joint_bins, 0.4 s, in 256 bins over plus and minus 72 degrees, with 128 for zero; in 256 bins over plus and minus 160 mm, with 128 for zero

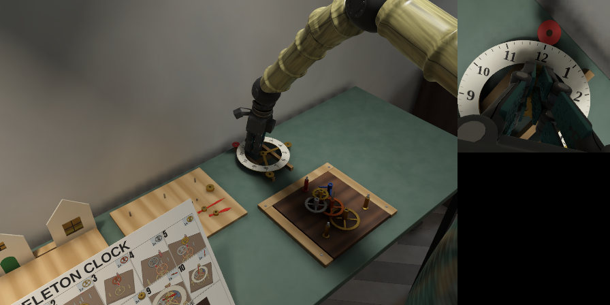R joints 106 7 3 68 2 -30 143, 937 -266 44, 15 8 -98, 50 -87 0, 8. Torso joints 826. Base. Camera 80 381 918, 65 -41 -64, -56 -83 -3

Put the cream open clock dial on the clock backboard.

129 134 137 127 117 121 103 17 128 128 128 128
